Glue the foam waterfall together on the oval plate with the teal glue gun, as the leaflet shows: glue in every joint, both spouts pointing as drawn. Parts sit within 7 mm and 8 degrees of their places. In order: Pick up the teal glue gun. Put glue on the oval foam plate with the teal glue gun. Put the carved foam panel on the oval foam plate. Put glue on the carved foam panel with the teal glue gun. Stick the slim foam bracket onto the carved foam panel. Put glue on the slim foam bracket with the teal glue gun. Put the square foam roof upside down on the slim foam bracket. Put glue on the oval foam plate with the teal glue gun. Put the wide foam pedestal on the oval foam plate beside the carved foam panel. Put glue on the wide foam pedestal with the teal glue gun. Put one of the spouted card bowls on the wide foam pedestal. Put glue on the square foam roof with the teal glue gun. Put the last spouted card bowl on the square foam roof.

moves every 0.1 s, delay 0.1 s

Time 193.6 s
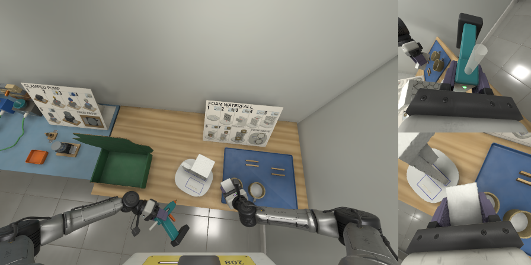C569 R529708255470577557588499548054e614636225 L457704222582539458445575463032e367626218 E500569

R446510485499481500500
R447513489500481500500e464518522
R450517494500481500500
R454519500500481500500
R460522506499481500500
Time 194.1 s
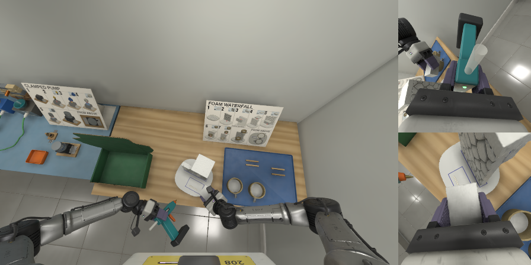C569 R503715245452576543566500575054e597646232 L457704218582539459445575462032e368627213 E500569

R466524512499482500500
R475525518500486500500
R483524521500491500500
R491522522
R497518521
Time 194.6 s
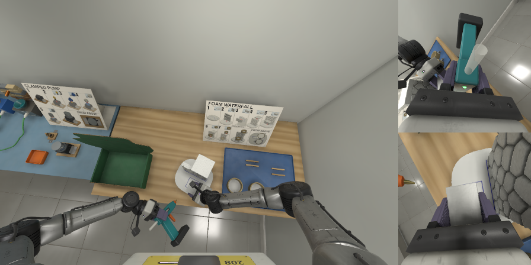C569 R488727253443576530546500589054e582647244 L457704218582539459445575462032e368627213 E500569

R500510513
hold
hold
hold
R500505500
